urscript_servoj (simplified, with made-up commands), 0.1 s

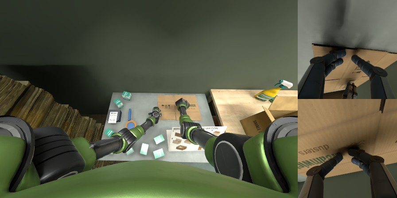R joints 8 17 45 -50 -52 -50, 592 -359 33, 43 -2 -90, 18 98 7, 16, tips 0 -20 146, 12 10 144, -12 16 146. L joints -42 15 44 -77 -28 -59, 507 -113 28, 27 -34 -90, 96 19 22, 15, tips 0 18 146, 12 -11 144, -12 -17 147. Torso joints 816. Base. Head 0 60. Camera 97 -2 1025, 50 0 -87, 0 -100 0
right: servoj([0.1465, 0.3018, 0.7879, -0.8723, -0.9150, -0.8698])
right: rq_move(223)
right: set_thumb([0.000, -0.020, 0.146])
right: set_index([0.012, 0.010, 0.144])
right: set_middle([-0.012, 0.016, 0.146])
left: servoj([-0.7370, 0.2542, 0.7689, -1.3382, -0.4831, -1.0242])
left: rq_move(224)
left: set_thumb([0.000, 0.018, 0.146])
left: set_index([0.012, -0.011, 0.144])
left: set_middle([-0.012, -0.017, 0.147])
set_torso([0.816])
set_base([0.000, 0.000, 0.0000])
set_head([0.0016, 1.0455])

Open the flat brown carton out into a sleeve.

right: servoj([0.0586, 0.2981, 0.7731, -0.8610, -0.9626, -0.8035])
right: rq_move(216)
right: set_thumb([0.000, -0.017, 0.146])
right: set_index([0.012, 0.023, 0.149])
right: set_middle([-0.012, 0.017, 0.146])
left: servoj([-0.6577, 0.1668, 0.8809, -1.2909, -0.4269, -1.1254])
left: rq_move(213)
left: set_index([0.012, -0.023, 0.149])
set_torso([0.815])
set_base([0.000, 0.000, 0.0004])
